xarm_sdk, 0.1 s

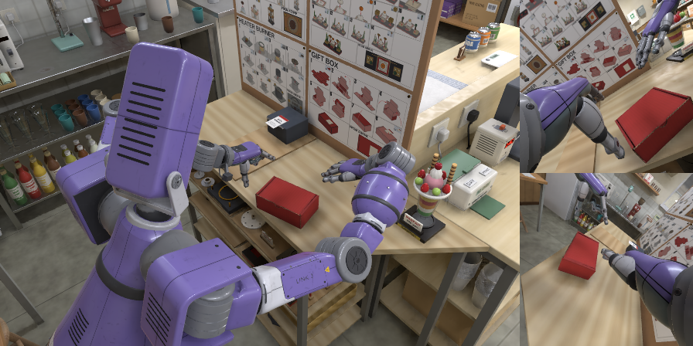R 622 -58 973, 0 9 -100, 3 100 9, 19, tips 58 98 81, 27 132 109, 4 133 119, -17 128 111. L 488 174 993, 37 -1 -93, -93 2 -37, 70, tips 15 12 123, 16 -104 124, 6 -43 75, -10 -40 66. Base. Camera -83 -570 1800, 46 60 -66, 76 -65 -6
right.set_servo_cartesian([622.0, -58.1, 973.4, 174.8, 0.0, 178.1])
right.set_gripper_position(169)
right.move_thumb(58.2, 98.2, 80.8)
right.move_index(27.3, 132.1, 108.9)
right.move_middle(4.5, 132.5, 118.9)
right.move_ring(-16.6, 128.2, 111.2)
left.set_servo_cartesian([488.4, 174.0, 992.7, -158.3, 0.0, -91.2])
left.set_gripper_position(623)
left.move_thumb(15.3, 11.8, 123.1)
left.move_index(15.6, -104.0, 124.3)
left.move_middle(6.1, -43.2, 74.6)
left.move_ring(-10.0, -40.3, 66.3)
base.move(0.0, 0.0, 0.0)

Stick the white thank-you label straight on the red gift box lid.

right.set_servo_cartesian([621.7, -58.2, 973.3, 174.9, 0.0, 178.1])
right.set_gripper_position(0)
right.move_thumb(36.9, 80.4, 94.6)
right.move_index(28.8, 113.6, 119.6)
right.move_middle(5.4, 39.0, 74.0)
right.move_ring(-9.9, 36.6, 76.6)
left.set_servo_cartesian([488.5, 173.7, 992.5, -158.3, 0.0, -91.2])
left.move_thumb(15.4, 12.0, 123.5)
left.move_index(15.5, -106.0, 124.1)
left.move_middle(6.2, -43.2, 74.5)
left.move_ring(-10.0, -40.3, 66.2)
base.move(0.1, 0.1, 0.0)
